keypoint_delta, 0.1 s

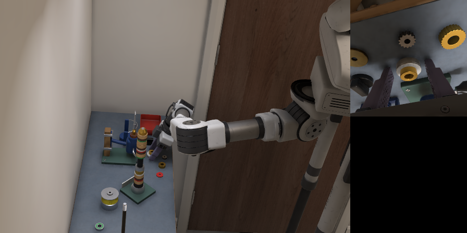R 35 1173 1458, -42 91 -2, 3 -1 -100, 49. Camera 1189, 6 56 82, 99 -10 0

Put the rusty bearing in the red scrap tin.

R500494500500501500500501500
